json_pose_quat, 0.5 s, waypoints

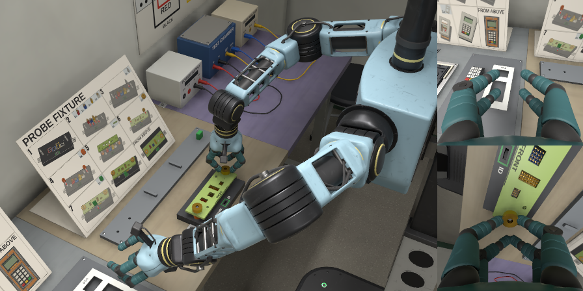R 433 68 65, 6 -12 -99, 91 42 0, 18, tips 18 -17 130, 19 17 131, -19 5 127, -19 -5 127. L 459 490 112, 80 15 -58, 18 -98 0, 32, tips 19 24 131, 19 -24 131, -19 -24 131, -19 24 131. Base. Camera -65 999 1080, 36 -65 -67, -87 -49 0
{"right": {"position": [0.433, 0.068, 0.065], "rotation": [0.059, 0.539, 0.840, -0.035], "gripper": 0.018, "thumb": [0.018, -0.017, 0.130], "index": [0.019, 0.017, 0.131], "middle": [-0.019, 0.005, 0.127], "ring": [-0.019, -0.005, 0.127]}, "left": {"position": [0.459, 0.490, 0.112], "rotation": [0.042, -0.884, -0.078, -0.459], "gripper": 0.032, "thumb": [0.019, 0.024, 0.131], "index": [0.019, -0.024, 0.131], "middle": [-0.019, -0.024, 0.131], "ring": [-0.019, 0.024, 0.131]}, "base": [0.000, 0.000, 0.000]}

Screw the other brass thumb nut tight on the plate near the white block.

{"right": {"position": [0.412, 0.074, 0.065], "rotation": [0.023, 0.934, 0.352, -0.063], "gripper": 0.004, "thumb": [0.019, 0.007, 0.119], "index": [0.019, -0.016, 0.112], "middle": [-0.019, -0.014, 0.115], "ring": [-0.019, 0.014, 0.115]}, "left": {"position": [0.459, 0.491, 0.111], "thumb": [0.019, 0.025, 0.131], "index": [0.019, -0.025, 0.131], "middle": [-0.019, -0.023, 0.131]}}
